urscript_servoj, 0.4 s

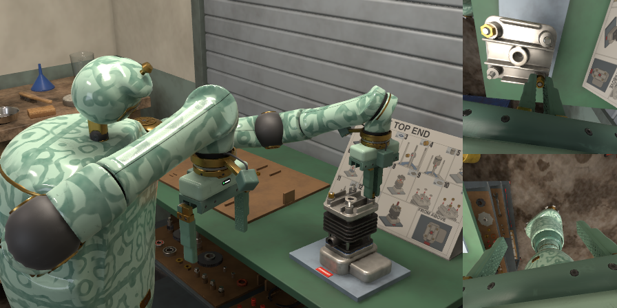R joints 144 49 -99 108 -103 132 -141, 400 -232 345, 0 0 -100, -44 -90 0, 110. L joints 97 27 -59 56 131 -148 -140, 627 276 209, 0 -1 -100, 70 71 0, 12. Torso joints 282. Base. Camera 647 -1035 833, -24 89 -38, 97 25 -3
servoj([2.5197, 0.8590, -1.7336, 1.8817, -1.7937, 2.3020, -2.4669]) # right
rq_move(0) # right
servoj([1.7005, 0.4774, -1.0353, 0.9755, 2.2891, -2.5834, -2.4505]) # left
rq_move(227) # left
set_torso([0.282])
set_base([0.000, 0.000, 0.0000])

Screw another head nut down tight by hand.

servoj([1.7433, 0.5008, -1.1441, 0.9836, 2.2995, -2.4811, -2.0894]) # left
rq_move(204) # left
set_base([0.000, 0.000, 0.0002])
